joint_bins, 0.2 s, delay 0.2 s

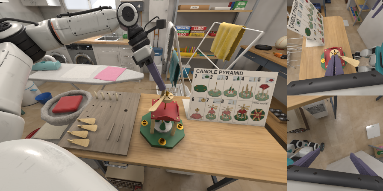R joints 50 124 -57 133 -75 75 -167, 222 -458 133, 0 0 -100, 1 -100 0, 128. L joints 117 54 -101 97 125 -74 -22, 482 164 273, 10 -50 -86, -91 -40 13, 3. Torso joints 391. Base. Head 31 39. Camera 143 45 512, 66 40 -63, 52 -85 0

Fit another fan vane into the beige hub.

128 128 128 128 128 128 128 255 131 132 127 142 115 135 135 0 128 128 128 128 128 128
